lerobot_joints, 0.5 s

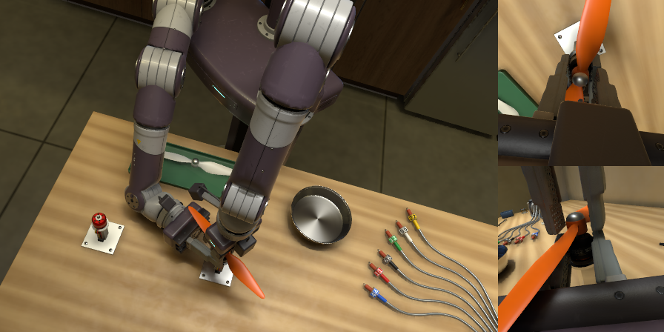R joints -46 98 -12 67 -59 -83 -157, 330 364 935, -26 96 12, 96 27 0, 28. L joints 33 17 25 114 0 23 61, 330 365 968, 0 0 -100, 100 7 0, 32. Torso joints 760. Base. Camera 601 551 1795, -44 -32 -84, -79 59 18
{"right_j1.pos": -45.9, "right_j2.pos": 98.4, "right_j3.pos": -12.2, "right_j4.pos": 66.9, "right_j5.pos": -59.5, "right_j6.pos": -83.2, "right_j7.pos": -156.9, "right_grip.pos": 29, "left_j1.pos": 33.0, "left_j2.pos": 17.4, "left_j3.pos": 25.4, "left_j4.pos": 113.8, "left_j5.pos": -0.2, "left_j6.pos": 23.2, "left_j7.pos": 61.1, "left_grip.pos": 34, "t1.pos": 759.7, "forward.pos": 0.0, "left.pos": 0.0, "turn_left.pos": 0.0}

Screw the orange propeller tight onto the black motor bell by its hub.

{"right_j1.pos": -45.9, "right_j2.pos": 98.5, "right_j3.pos": -12.2, "right_j4.pos": 66.7, "right_j5.pos": -59.5, "right_j6.pos": -83.1, "right_j7.pos": -156.5, "right_grip.pos": 19, "left_j1.pos": 33.1, "left_j2.pos": 17.4, "left_j3.pos": 25.4, "left_j4.pos": 113.9, "left_j5.pos": -0.2, "left_j6.pos": 23.2, "left_j7.pos": 60.9, "left_grip.pos": 0, "t1.pos": 759.6, "forward.pos": -0.1, "left.pos": 0.0, "turn_left.pos": 0.0}
